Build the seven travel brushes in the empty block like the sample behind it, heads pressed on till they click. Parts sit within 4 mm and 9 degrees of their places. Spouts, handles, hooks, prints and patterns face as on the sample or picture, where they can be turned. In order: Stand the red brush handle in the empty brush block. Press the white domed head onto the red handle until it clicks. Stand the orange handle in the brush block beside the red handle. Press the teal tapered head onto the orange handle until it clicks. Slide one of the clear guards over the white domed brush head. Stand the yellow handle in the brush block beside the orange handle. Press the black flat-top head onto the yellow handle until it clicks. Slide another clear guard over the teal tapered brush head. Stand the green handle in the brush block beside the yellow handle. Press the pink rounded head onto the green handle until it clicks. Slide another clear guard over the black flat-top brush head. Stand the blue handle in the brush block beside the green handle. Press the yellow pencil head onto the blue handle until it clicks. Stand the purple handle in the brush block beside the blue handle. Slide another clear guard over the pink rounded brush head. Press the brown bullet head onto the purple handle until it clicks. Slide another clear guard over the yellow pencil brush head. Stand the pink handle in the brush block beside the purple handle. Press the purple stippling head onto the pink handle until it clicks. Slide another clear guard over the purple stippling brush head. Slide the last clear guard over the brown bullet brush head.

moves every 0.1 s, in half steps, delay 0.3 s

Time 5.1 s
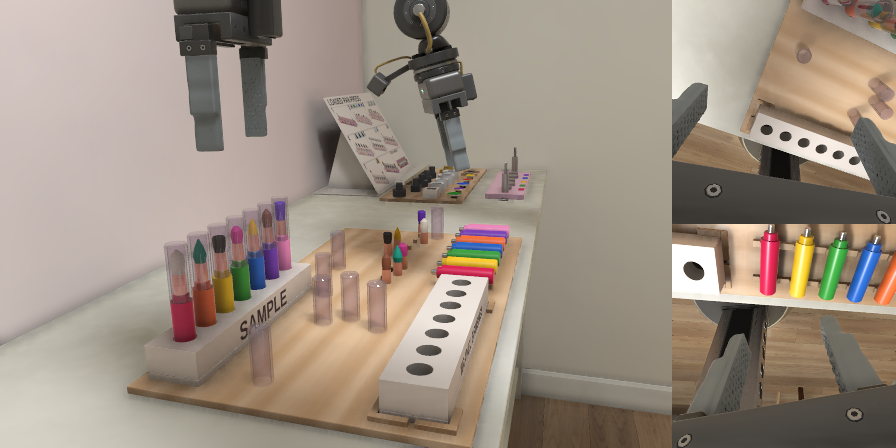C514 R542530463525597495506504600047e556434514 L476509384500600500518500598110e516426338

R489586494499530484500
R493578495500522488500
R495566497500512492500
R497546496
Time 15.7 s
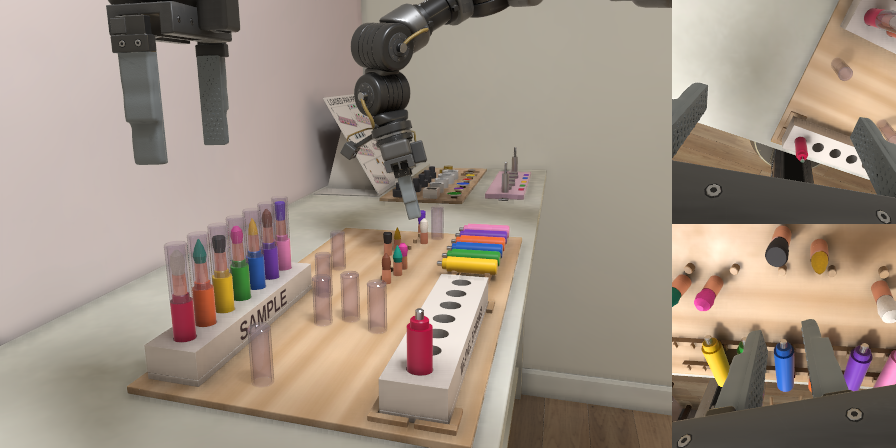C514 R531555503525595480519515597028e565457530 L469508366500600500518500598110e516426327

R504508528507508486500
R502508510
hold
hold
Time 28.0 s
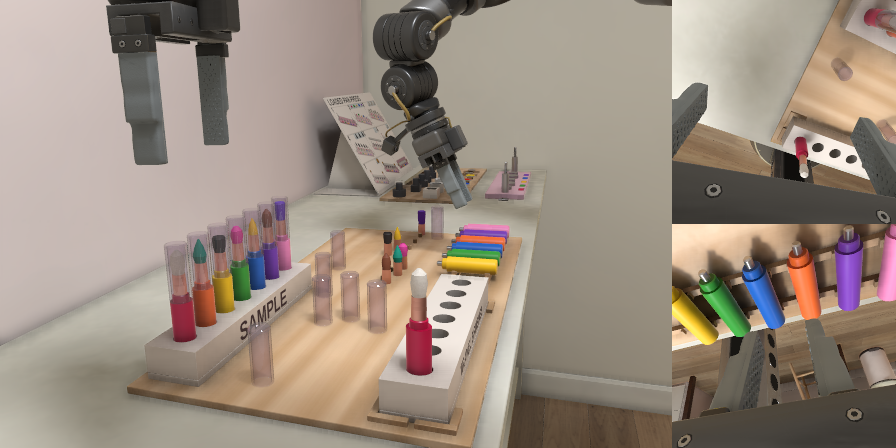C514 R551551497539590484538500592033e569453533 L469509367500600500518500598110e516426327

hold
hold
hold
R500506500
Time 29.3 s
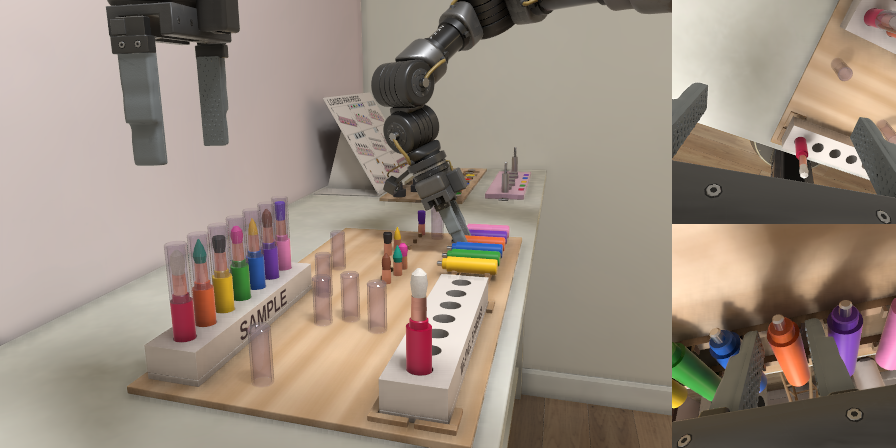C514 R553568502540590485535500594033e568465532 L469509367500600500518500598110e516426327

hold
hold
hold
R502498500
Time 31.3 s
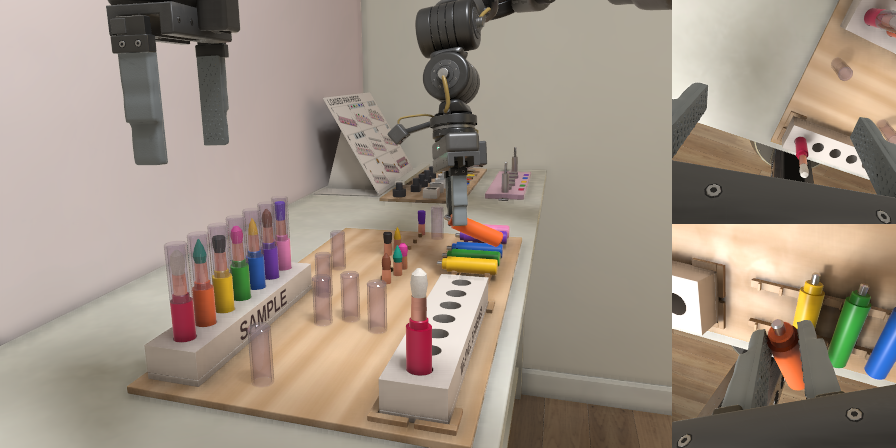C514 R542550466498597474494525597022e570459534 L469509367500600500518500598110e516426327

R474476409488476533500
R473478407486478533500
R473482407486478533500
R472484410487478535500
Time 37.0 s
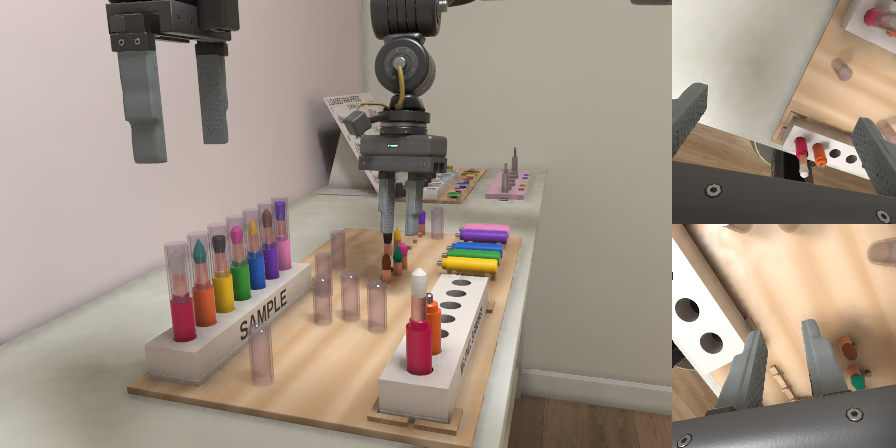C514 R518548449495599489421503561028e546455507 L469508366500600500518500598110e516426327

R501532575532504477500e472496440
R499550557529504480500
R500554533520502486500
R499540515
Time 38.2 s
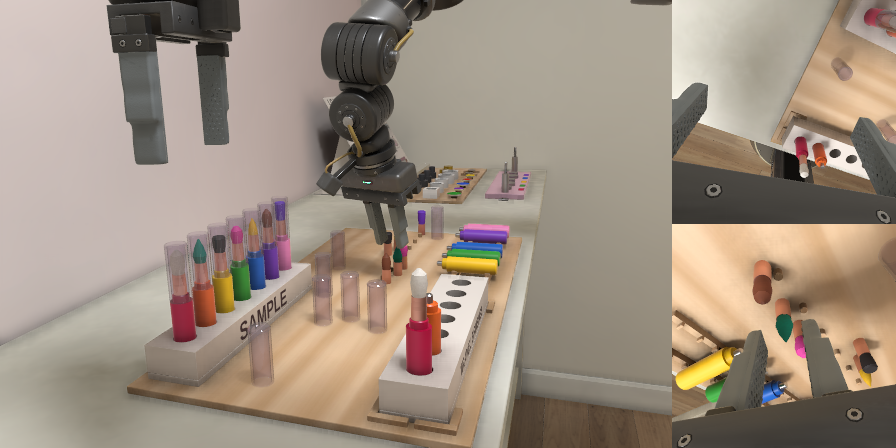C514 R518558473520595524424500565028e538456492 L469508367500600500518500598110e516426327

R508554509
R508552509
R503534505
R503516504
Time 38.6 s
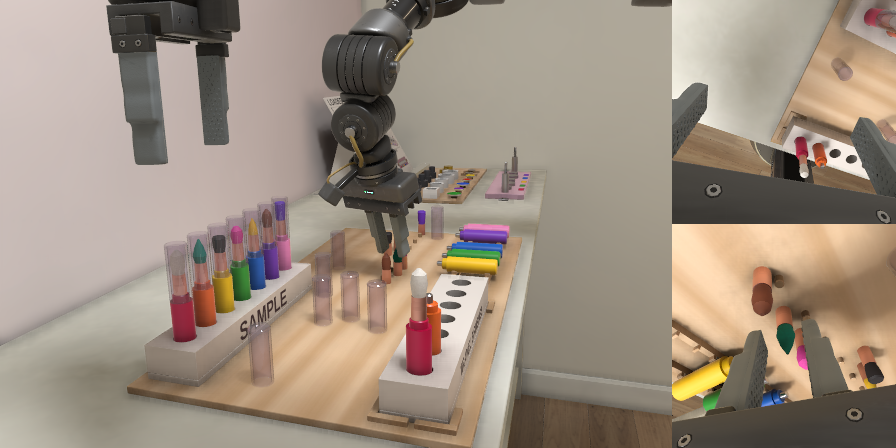C514 R519563473520595524424500565028e538459492 L469508367500600500518500598110e516426327

hold
hold
R500500498500500500472
hold
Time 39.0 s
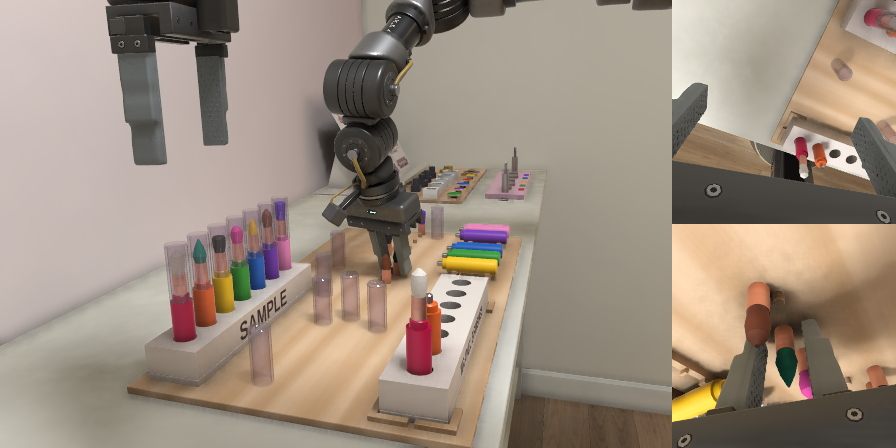C514 R520570475520595524424500565028e538464492 L469509367500600500518500598110e516426327

R500500500
hold
hold
hold
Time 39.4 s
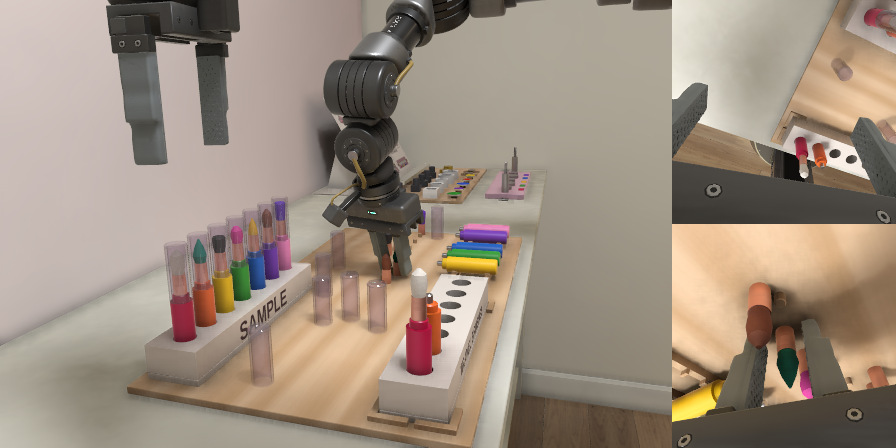C514 R520570474520595524424500565028e538464492 L469509367500600500518500598110e516426327

hold
hold
R500498500
R500492500
R500482498
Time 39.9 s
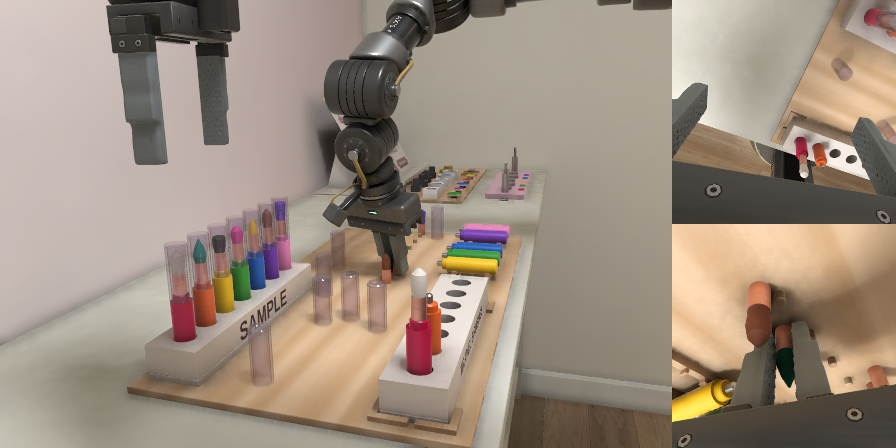C514 R520570474520595524424500565014e538464492 L469509367500600500518500598110e516426327

R501458494500504500500
R500434488500510500500
R500410471500522500500
R500400451500532500500e500422480
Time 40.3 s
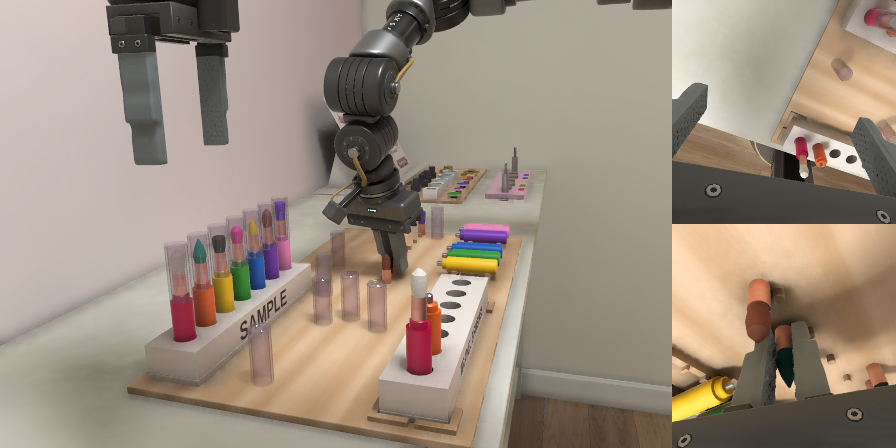C514 R520568474520595524424500565013e538463492 L469509367500600500518500598110e516426327

R501406433500538500500e496416458
R499422423500540498500e493430446
R500452416500540498500e490468449
R500476416500540500500
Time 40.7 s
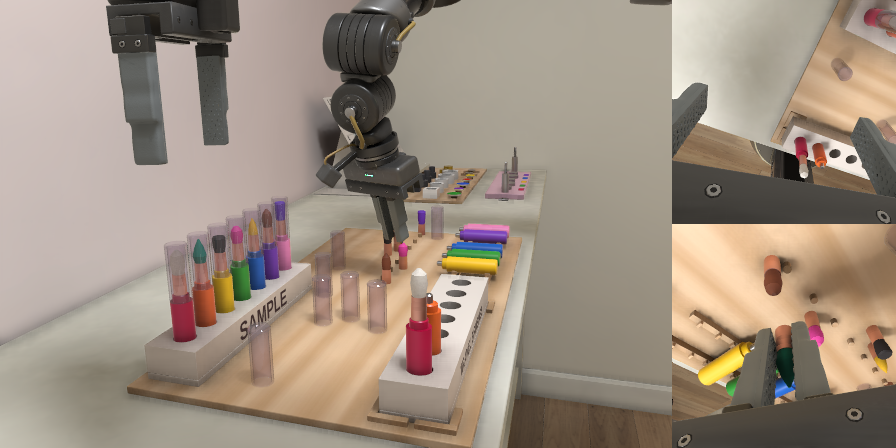C514 R520553469522595521433500574013e538453492 L469509367500600500518500598110e516426327

R500494416500540500500
R500500418500540500500e489504455
R500500416500540500500e491500455
R500500416500540500500
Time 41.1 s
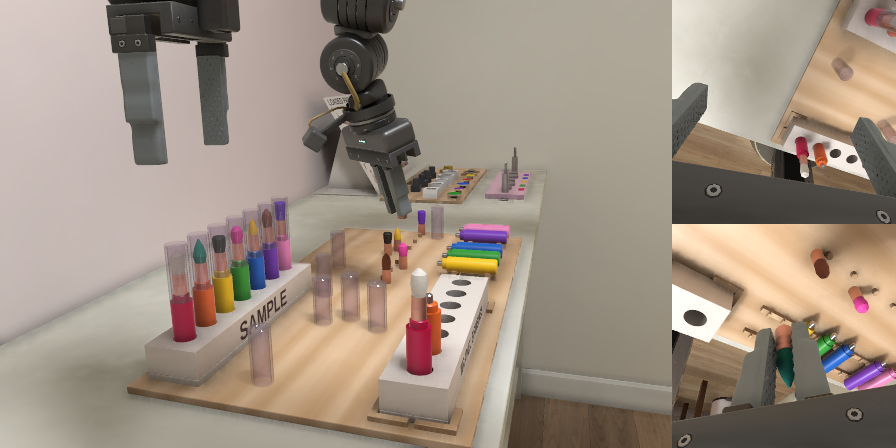C514 R520542454528595514455500589013e537444482 L469508366500600500518500598110e516426327

R497498415498540500500
R498500417498540500500
R498500419498540500500
R500502418500542500500
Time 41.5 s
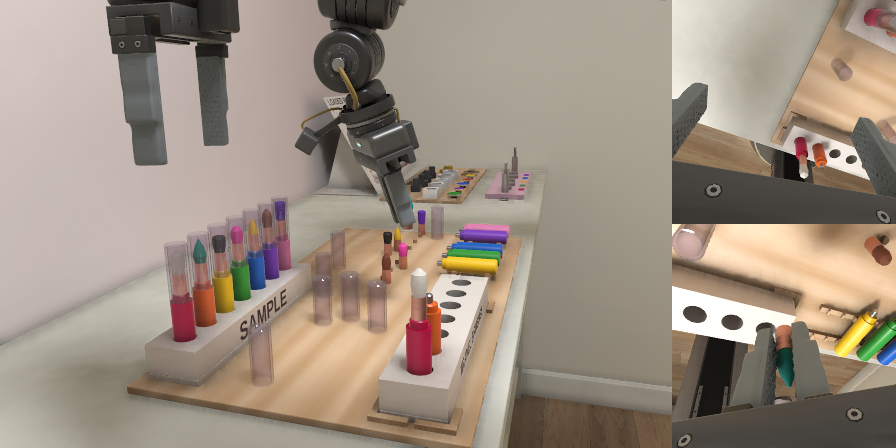C514 R520542438530595507480499598013e535445474 L469509366500600500518500598110e516426327

R502500416500542500500
R500500416500540500500
R500500416500540500500
R498500417500540500500
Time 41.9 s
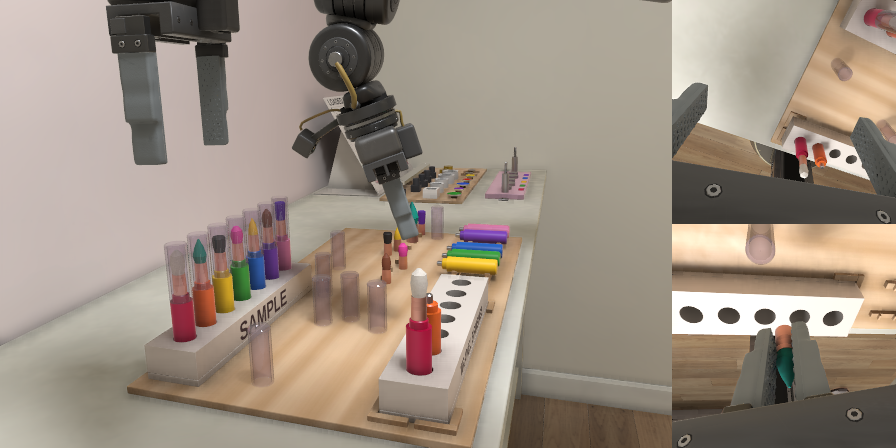C514 R519542422531595498508500600013e533450468 L469509367500600500518500598110e516426327

R498500417500540500500
R500500416498540500500
R499500425498540502500
R500500437500538502500
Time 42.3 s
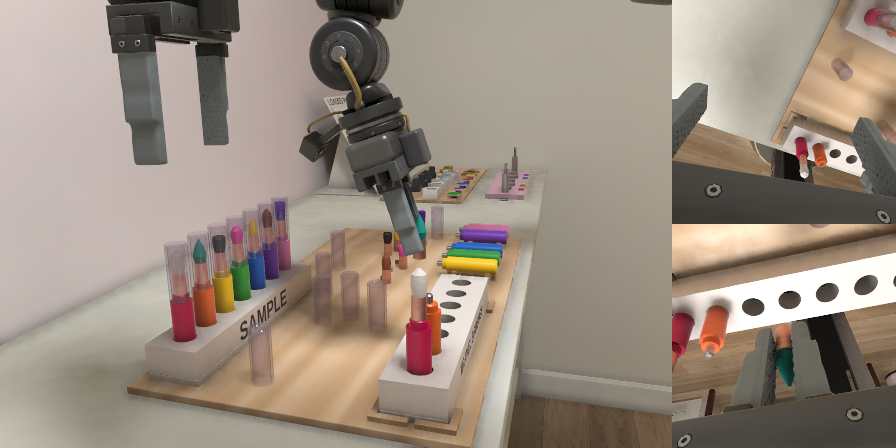C514 R519542405529595490534499594013e532455461 L469509366500600500518500598110e516426327

R500500457500528500500
R499500476500518500500
R500500492498510500500
hold
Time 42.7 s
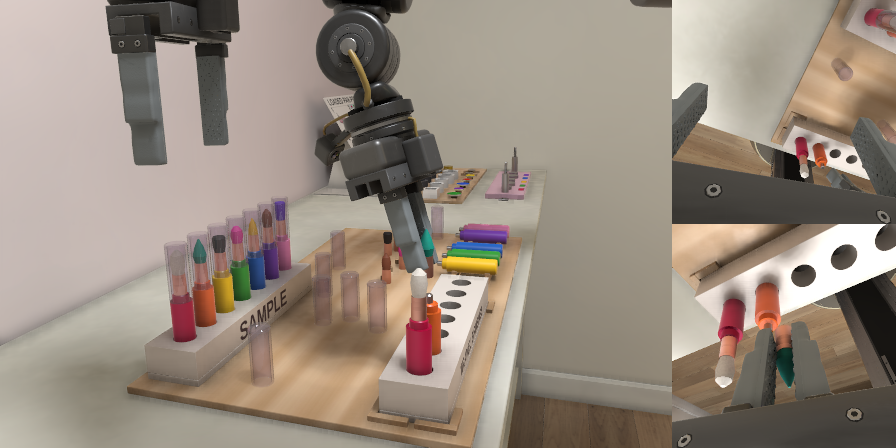C514 R519542391525595482558500582013e532459454 L469509366500600500518500598110e516426327

hold
hold
hold
R500502500
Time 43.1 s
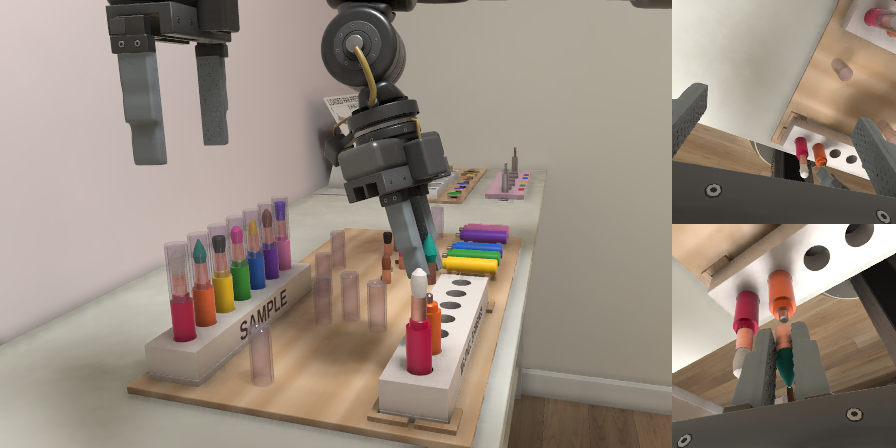C514 R519542387523595480565500576013e532461454 L469509366500600500518500598110e516426327

R500504500500500498500
R500510500
R500518502
R500522500
R500524500
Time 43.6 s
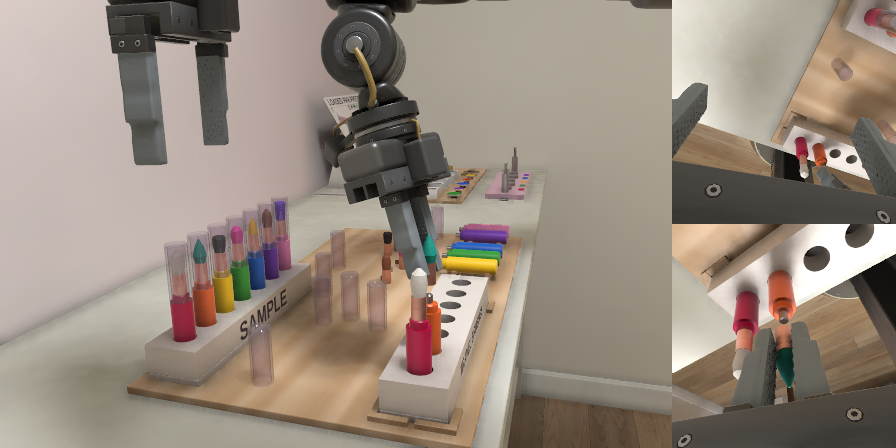C514 R519542387524595479565500576013e532461454 L469509366500600500518500598110e516426327

R500526500
R502530500
R500532500
R500528500
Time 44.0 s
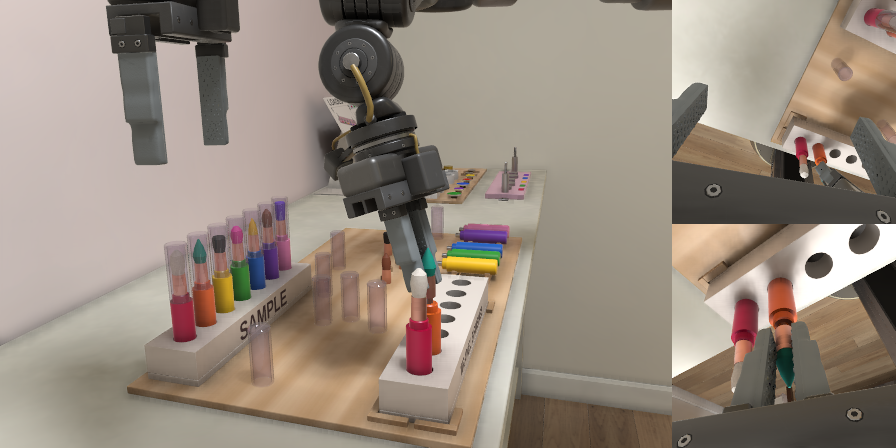C514 R519546387524595479565500576013e532463453 L469509367500600500518500598110e516426327

hold
hold
R500518502
R500510502
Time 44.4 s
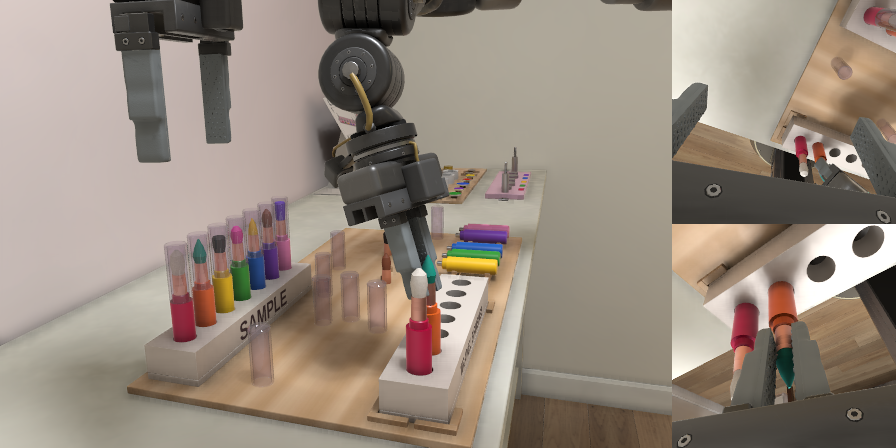C514 R519547387525595479565500576013e532465453 L470508367500600500518500598110e516426327

R500498500
R500490500
R502488500
hold
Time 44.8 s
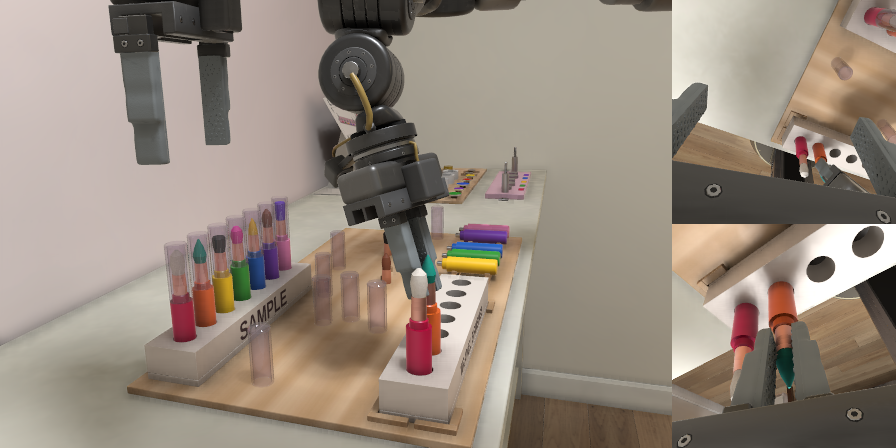C514 R519547387525595479565500576013e532465453 L470509367500600500518500598110e516426327

hold
hold
hold
R498506500
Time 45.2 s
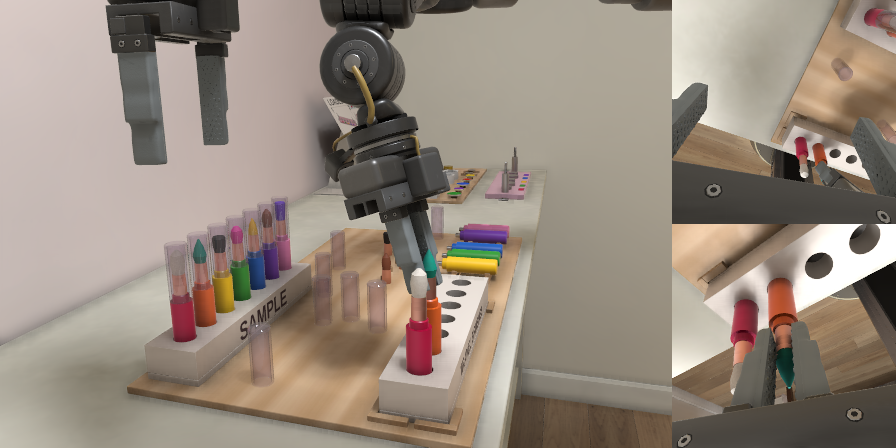C514 R519546387524595479565500576013e532463453 L469508366500600500518500598110e516426327

R500512500500500500514e497500496
hold
hold
hold
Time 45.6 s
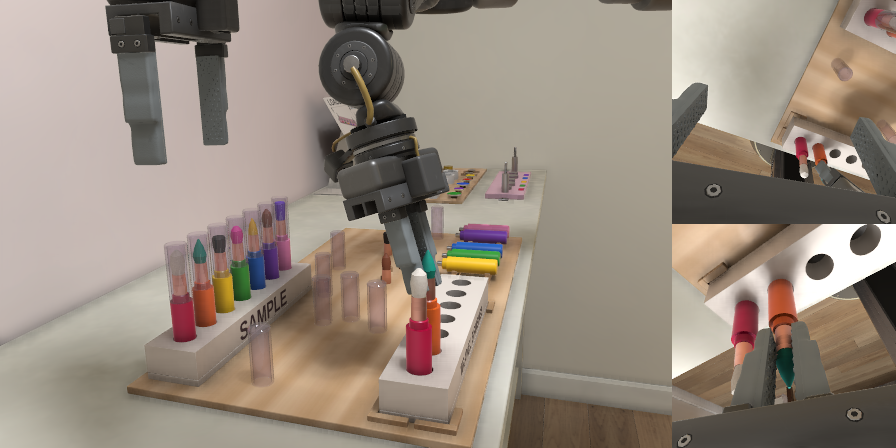C514 R519546387524595479565500576013e532464453 L469509366500600500518500598110e516426327

hold
R500492500
R500482500
R500458500 L503504504500504500500
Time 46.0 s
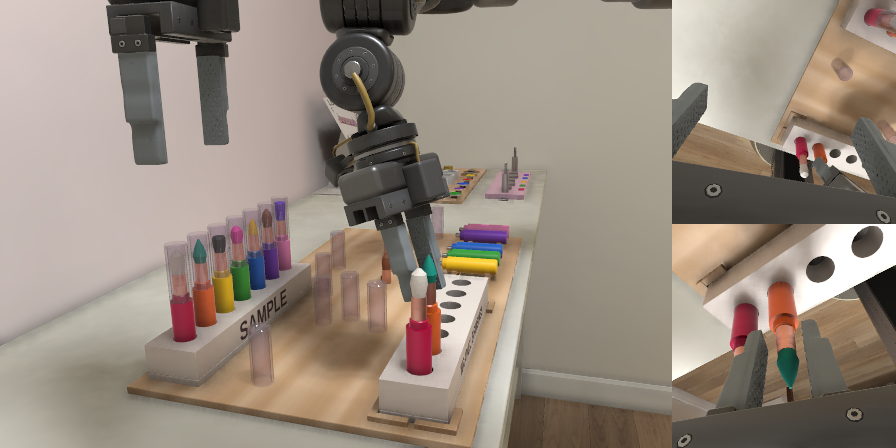C514 R519547387524595479565500576027e532463453 L469509367500600500518500598110e516426327

R500440502 L504514509500510500500
R502438508500498500500e502448512 L507536527500522500500
R505454517500496498505e502450522 L511556543500532500460
R513482542499492496500e502474538 L516576558500538500460
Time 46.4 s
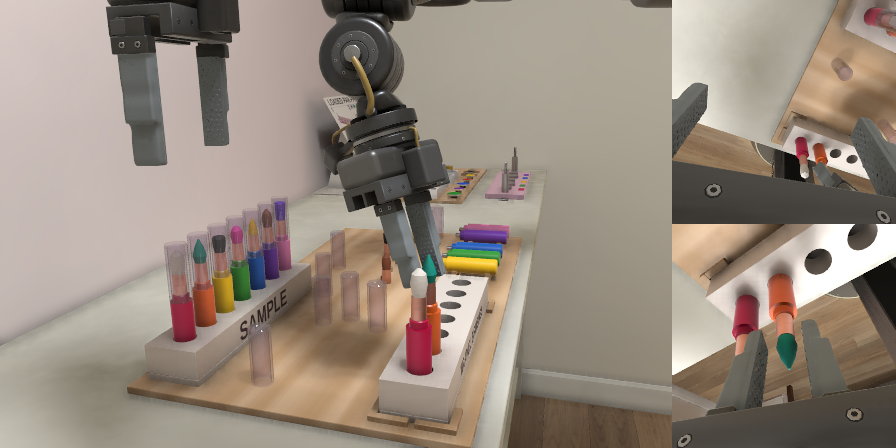C514 R519542387524595479565500576027e532461453 L470509367500600500519500598110e516426327

R518506568497490496500e502496561 L517586566500538500460
R522524591497488496500 L520596571500540500460
R527528603497488496500 L520596569500540500460
R530528608499488496500 L519596564500540500500e493556558
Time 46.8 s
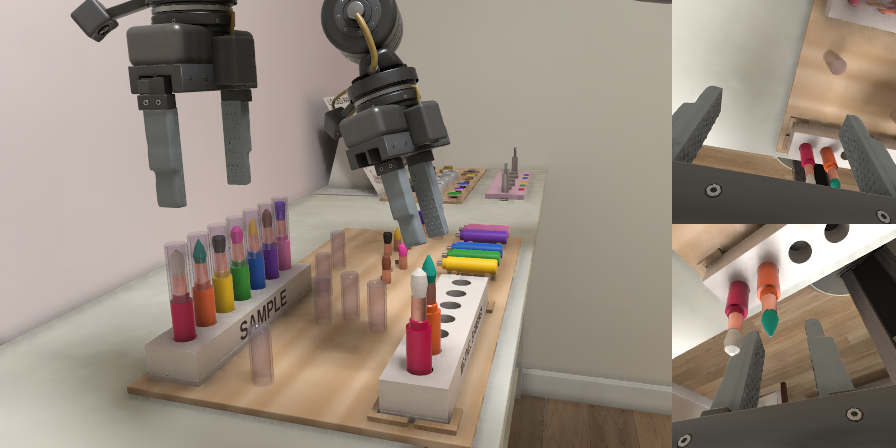C514 R520535392526594480562500578032e532453457 L472520375500600500539500592083e514431331

R530526608499488496500 L515590554500536502500
R529526606499488496500 L511582536500528502500e495560536
R529526606497488496500 L506572521500518500500e494562520
R529528606499488496500 L504550507500510500500
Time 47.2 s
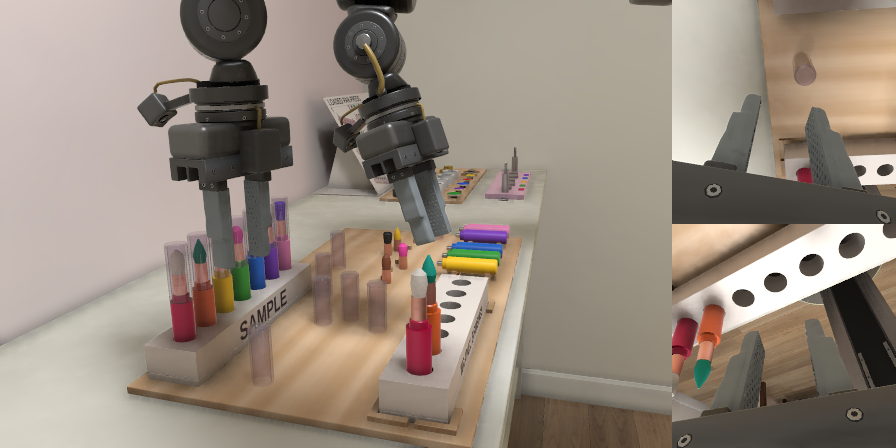C514 R525540412529594481556500583032e533455475 L475539388500600500562500578035e511442343

R529528606499488496500 L501526504
R530526608499488496500e533500573 L500508500
R529526606497488496500
R530526608499488496500
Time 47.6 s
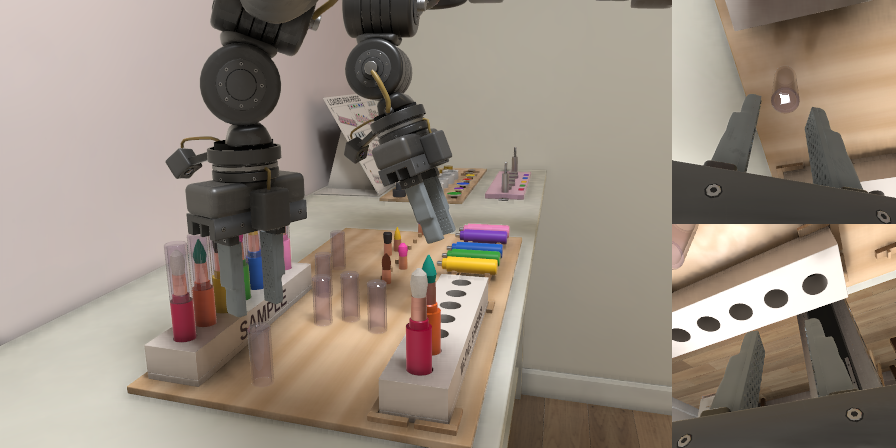C514 R531545433533593482549500587032e538457492 L476552392500600500571500570035e511453349

R529528606499488496500
R526528601499488496500 L500500500
R524526591498488498500
R518526568500490498500
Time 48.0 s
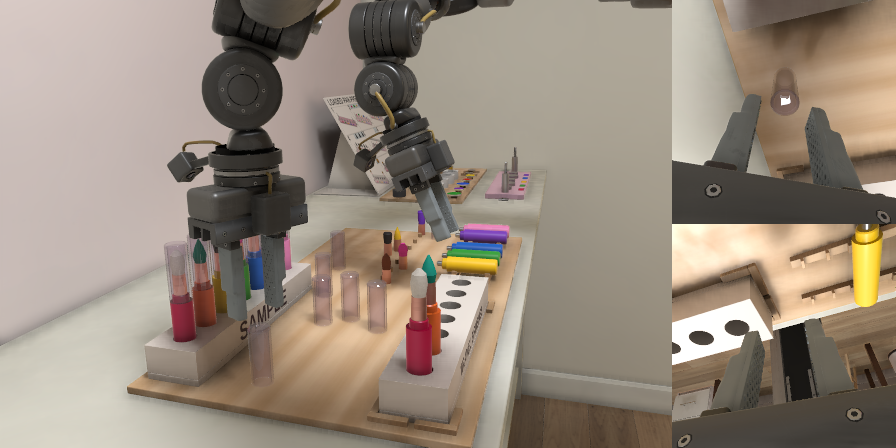C514 R537551454537592483542500591032e545458506 L477552392500600500571500570035e511454349

R513526542500494498500
R505524517
R501522506
R498514500
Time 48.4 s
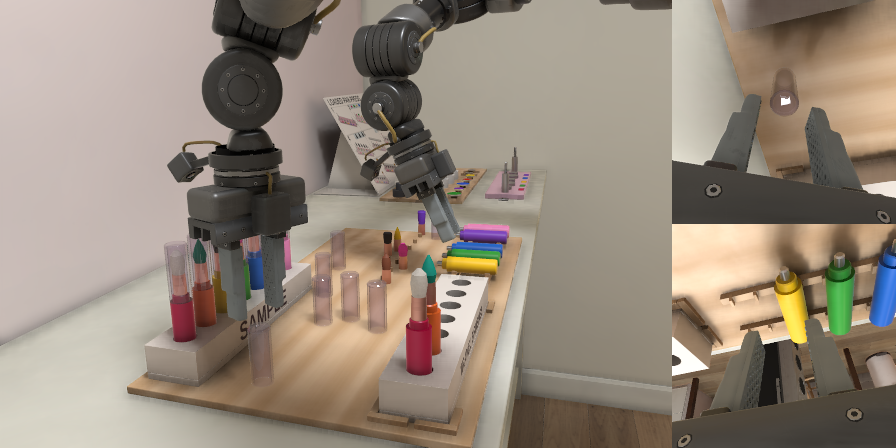C514 R541556470539591485535500594032e552460516 L477552392500600500571500570035e511454349

R500508500
hold
hold
hold
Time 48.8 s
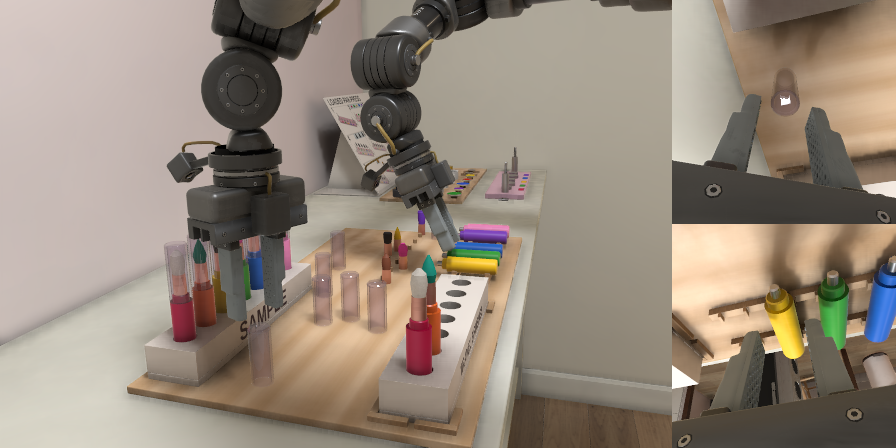C514 R541560471540590485535500594032e552463516 L476552392500600500571500570035e511454349

R500506498 L502506500
R500514498 L502516500
R502530498 L504532499
R500542500 L502544498
R500538500 L502540500
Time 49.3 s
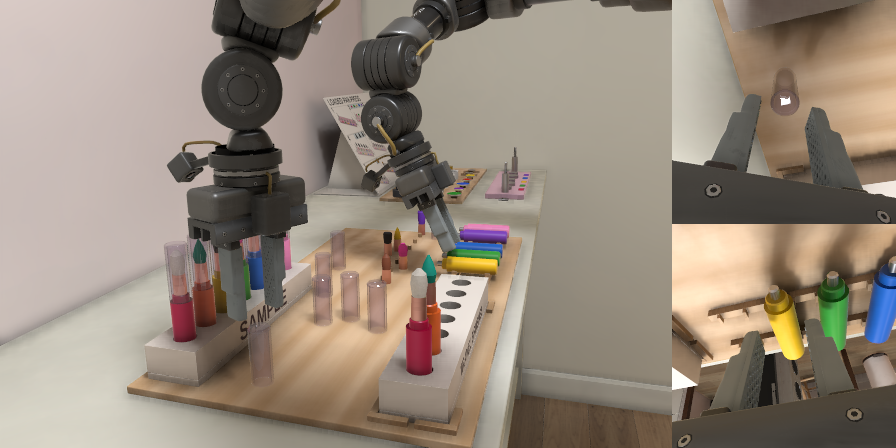C514 R541560471540591485535500594032e552463516 L477552392500600500571500570035e511454349

R500526500 L500526500
R500512500 L500512500
hold
hold
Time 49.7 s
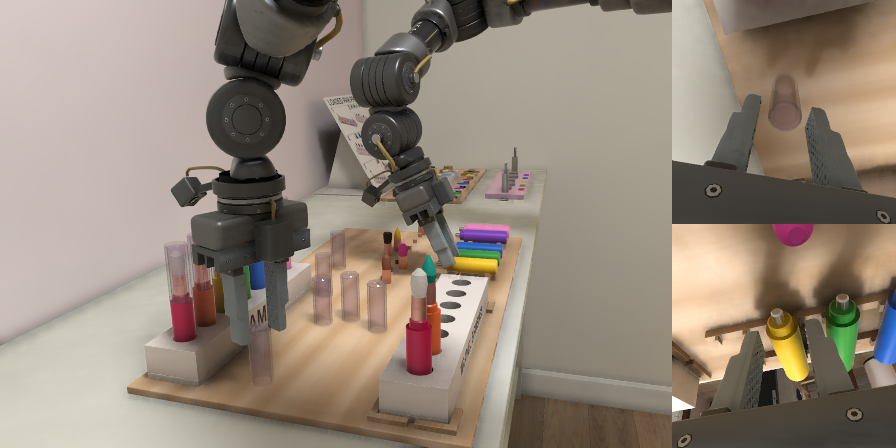C514 R541567471540590485535500594032e551468515 L477559392500600500571500570035e510459349

R502500500500500500482 L500500500502500500485
Re498494498
hold
R500498500
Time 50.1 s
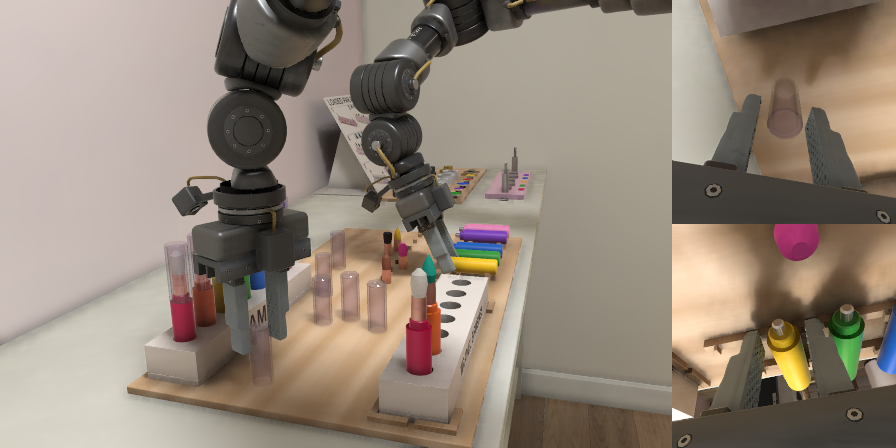C514 R541568471540591485535500594032e551469515 L477561392500600500571500570035e510460349

R500496500 L500498500
R500488500 L500492500500500500496
R500476498500498502490 L502482500
R496458493497494507500 L505458497
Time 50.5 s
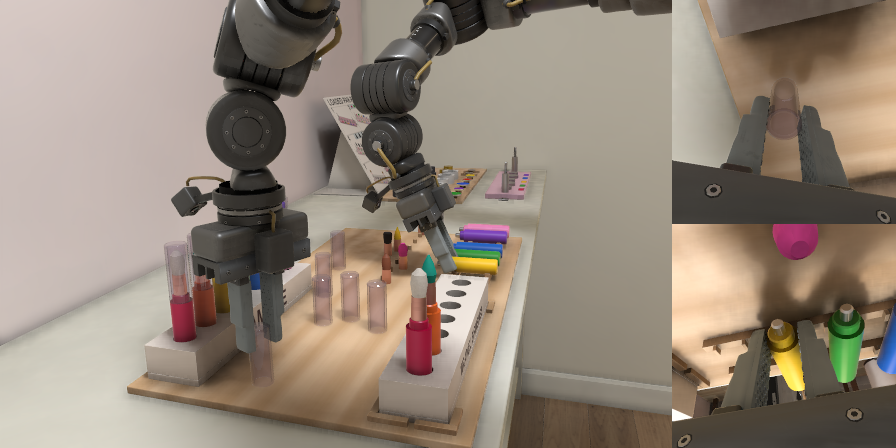C514 R541568471540590485535500594022e550468514 L477561392500600500571500570023e510460349

R497446484495490513500 L514432489
R493452473492486522500 L532412475e501424453
R492464459489482529500 L549402462e503416434
R487474447488478533500 L565404450e509416421
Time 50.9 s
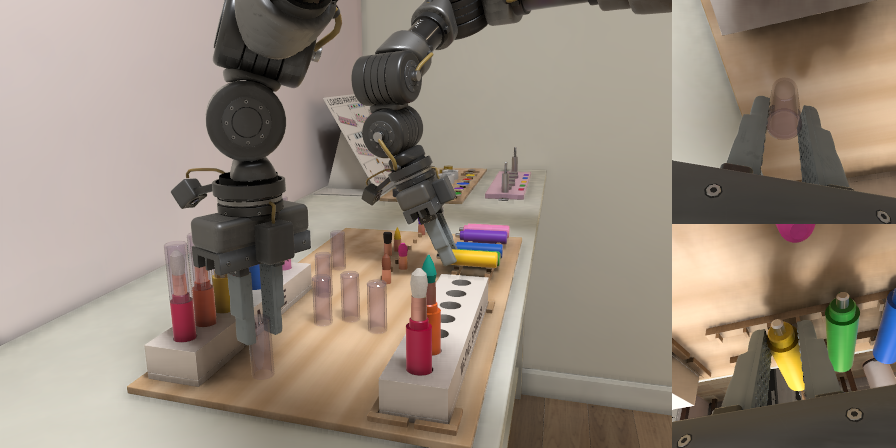C514 R541564470539591485533501594022e551465516 L477558392500600501571500570023e510458348

R486476442488476533500 L571408445e514422416
R484476438487476535500 L576414440
R484476440486478533500 L577422438
R484476442486478533500 L583440436
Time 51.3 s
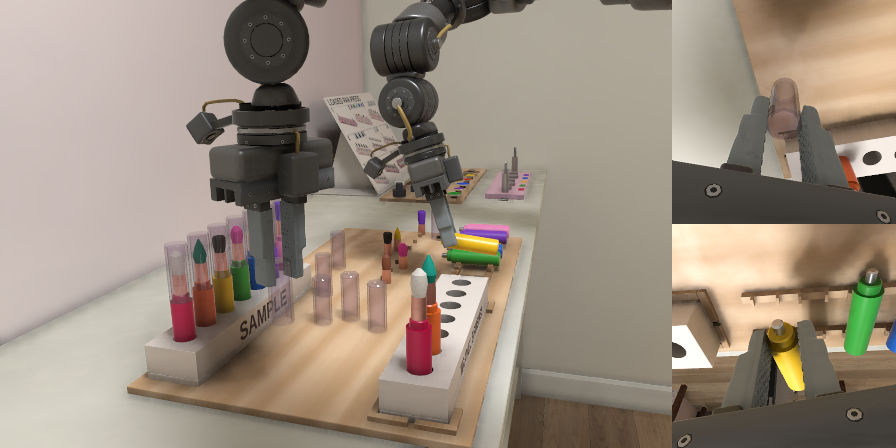C514 R539557464524596483521512597022e554460519 L485540386499600501571500570023e511443336

R486476442489476535500 L585456436
R486476440487476535500 L571478445
R486476440486476533500e495500495 L553492459e515484462
R484476440486478533500 L528500478e509488484
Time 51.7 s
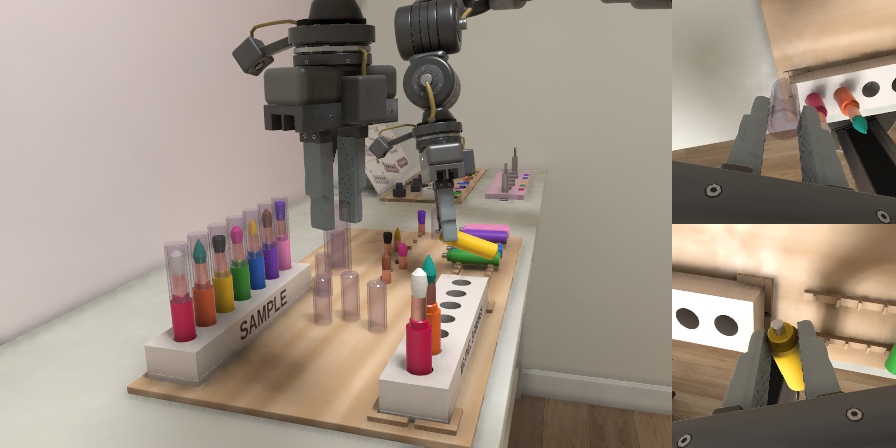C514 R536552452505597477502523597022e554458519 L500525374499600501571500570023e515431319

R484476442488478533500 Le503496495
R484478442487476535500 L502500500
R484478440487476535500
R484482440487478535500
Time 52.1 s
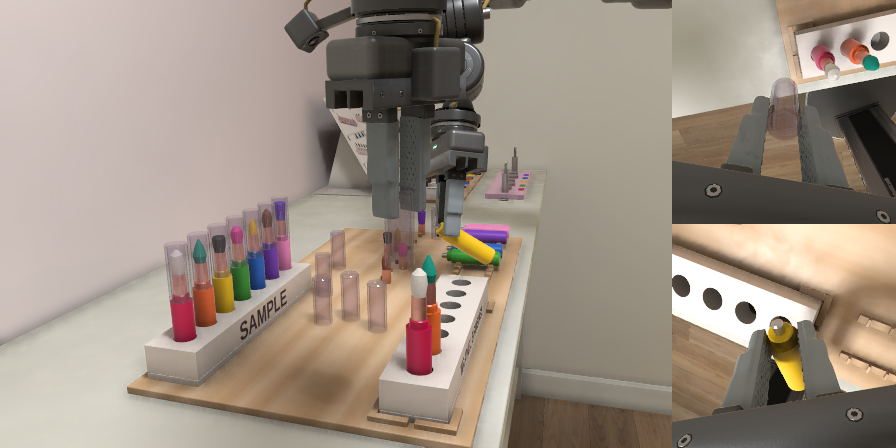C514 R533547440487594469481528594022e553458518 L511522366500600501571500570023e518427310

R486484440488478533500
R486490440488476533500
R486494442486476533500
R486500442487476535500
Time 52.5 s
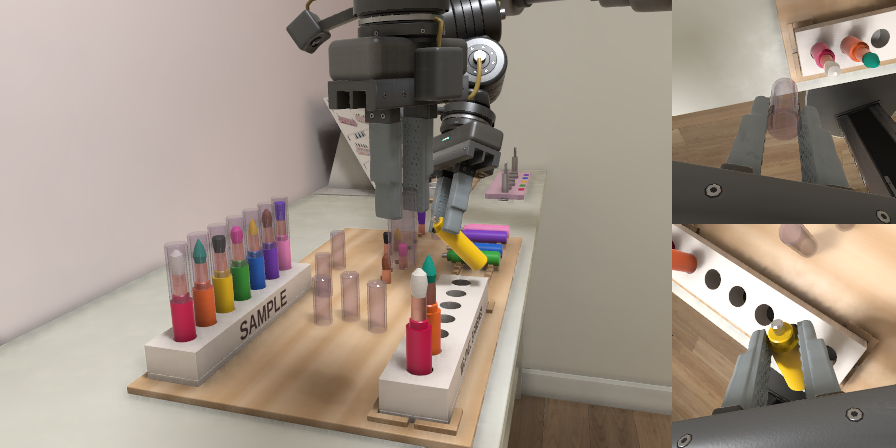C514 R530543429471586458459529587022e552463517 L511522366500600500571500570023e518427310

R486500442487478535500e515578503
R486498440487478535500e516578501
R486498440486476533500
R486498440486476533500
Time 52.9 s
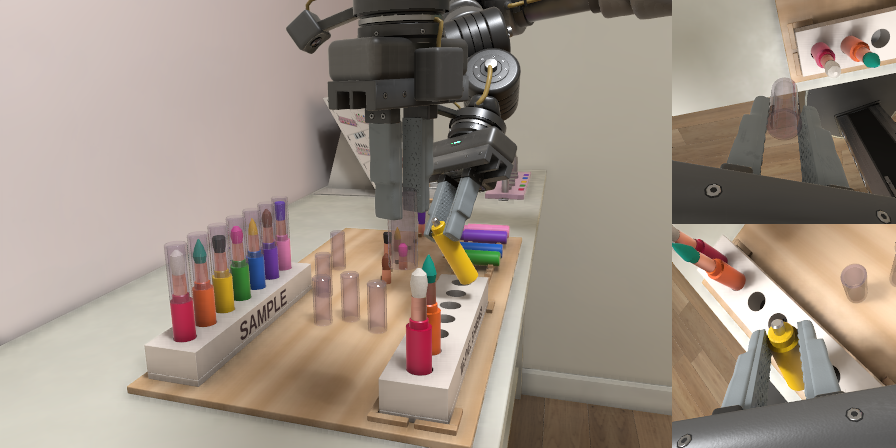C514 R527542417461575446440524576022e553474517 L511522366500600500571500570023e518427310

R486498442487476535500
R487500447487478535500
R489498455486478533500
R494500469489484525500
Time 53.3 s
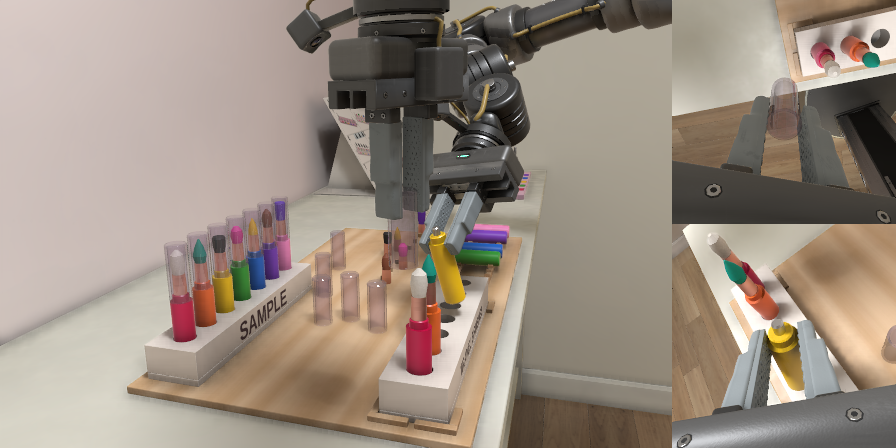C514 R525542405455560434425515564022e556489516 L511522366500600500571500570023e518427310

R496498482493490516500
R498498492498494509500
hold
R500500500
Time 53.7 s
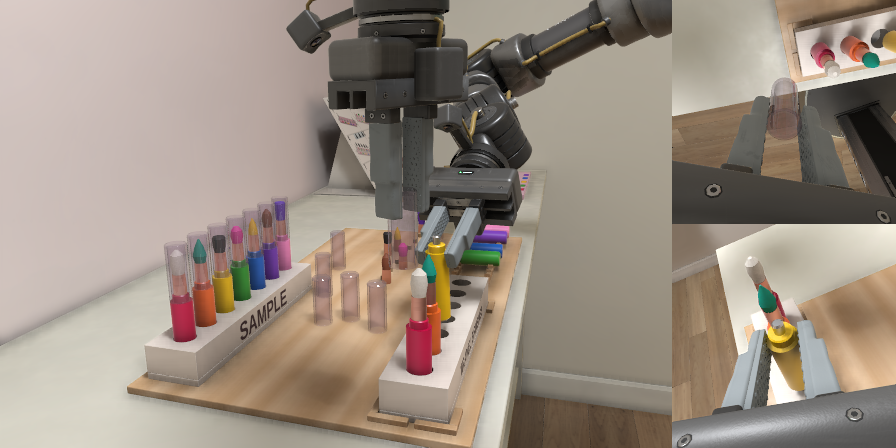C514 R522542397454545423415502552022e560502514 L511522366500600500571500570023e518427310

hold
hold
R502502500 L504502509
R502506500500500498500 L508504521
R502516500 L517508544
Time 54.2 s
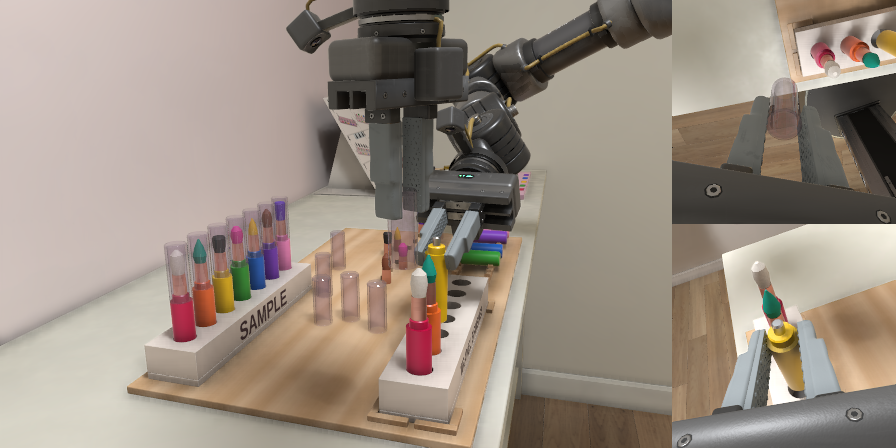C514 R522541396454542422414500550022e561503514 L511522366500600500571500570023e518427310

R500526500 L522508559
R500536500 L521508555
R500540500 L514506538
R500538500 L507504517
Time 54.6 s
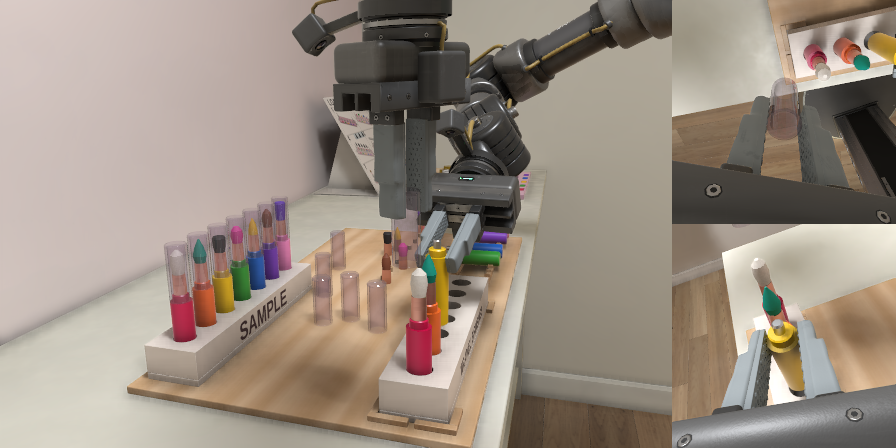C514 R522543395455543422414500550022e561504514 L512523369500600501571500570023e517428313

R502532498
R500522500
R502512500500500500520
hold
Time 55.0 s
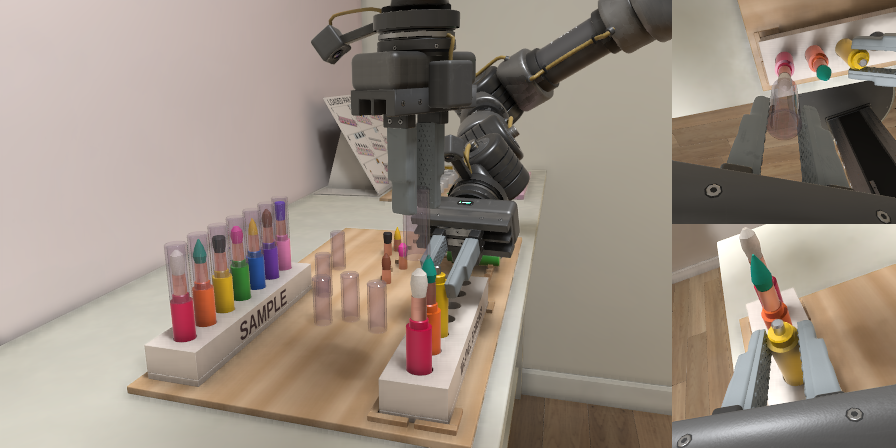C514 R522550396455542422413500550022e564509512 L516524378500600500571500570023e515429322

R500500500
hold
hold
hold
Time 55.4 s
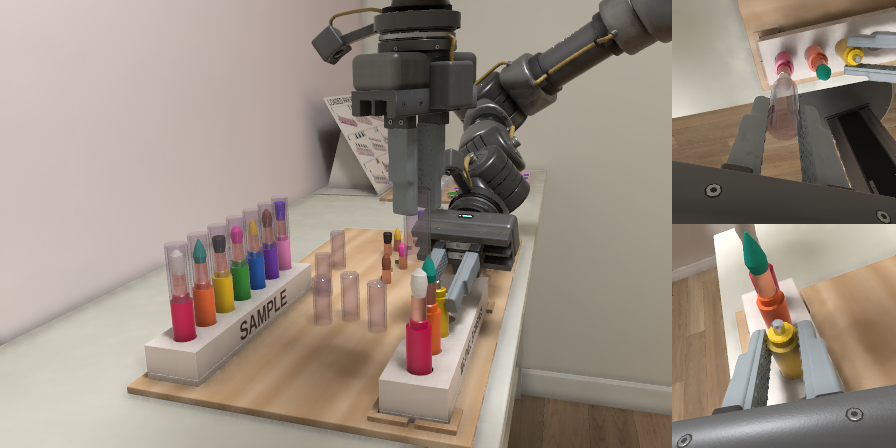C514 R522553396455542422414500550024e565511512 L516524378500600500571500570023e515429321

R500498502
R499488506504502497500e489480504
R499478516507504493500e482462510
R497470537513508485500
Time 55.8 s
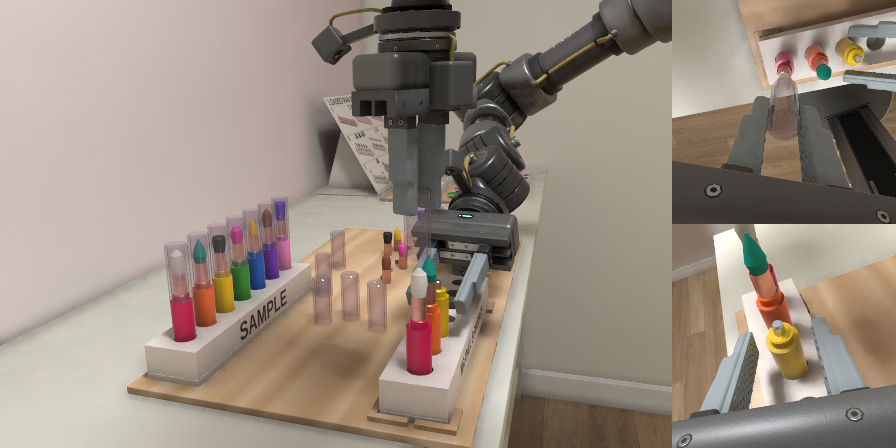C514 R522553395455543422414500550042e565511512 L516524377500600500571500570023e515429321

R496472562520512476486
R493480585525514471500
R493494599527516470500
R493502607526516468500e490396533
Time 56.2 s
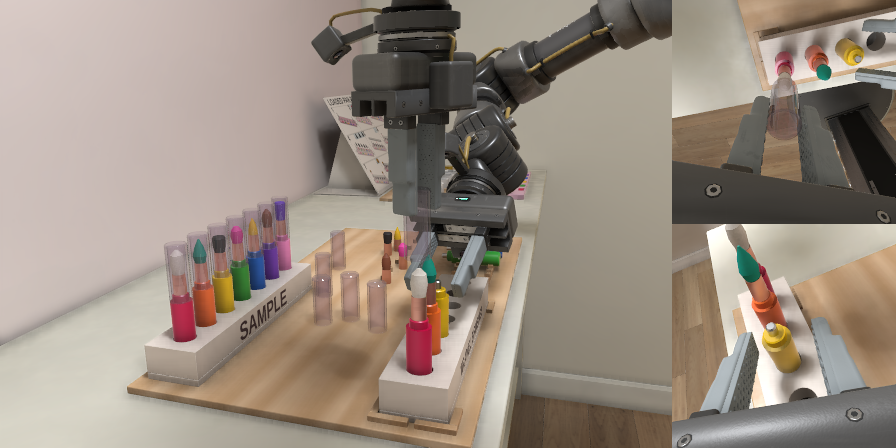C514 R522549400455550426416503554042e562505514 L516524377500600500571500570023e515429321

R493502609526516468500
R493500607526514468500
R493502607526514468500
R493502607526516468500
